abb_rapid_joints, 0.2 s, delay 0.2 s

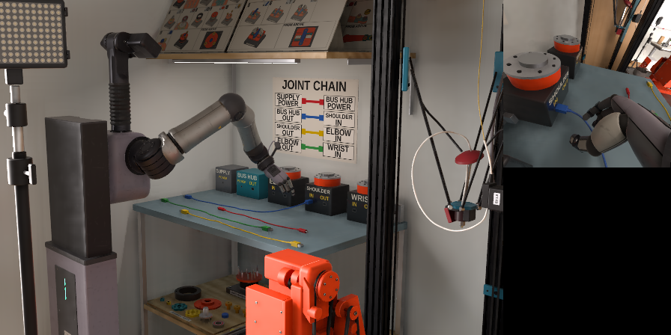R joints 130 24 28 95 89 67 -3, 585 -230 940, 57 1 -82, -25 -95 -18, 18, tips 13 18 104, 13 61 105, 6 36 62, -8 34 54. Torso joints 733. Base. Camera -1001 -1725 1401, 67 72 -17, 73 -68 0
MoveAbsJ [130.0,23.8,28.4,94.5,88.6,67.1,-2.9], vmax, fine, tool0;
g_MoveTo 17.6;
Set_thumb [12.7,18.4,104.0];
Set_index [12.7,60.9,104.9];
Set_middle [5.5,36.3,61.7];
Set_ring [-8.4,34.4,54.2];
Set_torso [732.9];
Set_base [0.0,0.0,0.0];

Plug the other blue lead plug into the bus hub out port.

MoveAbsJ [127.3,20.8,39.1,89.7,109.0,74.5,11.6], vmax, fine, tool0;
g_MoveTo 17.5;
Set_thumb [12.8,18.0,104.8];
Set_middle [5.5,36.4,62.2];
Set_ring [-8.4,34.4,54.7];
Set_base [0.1,0.0,0.0];
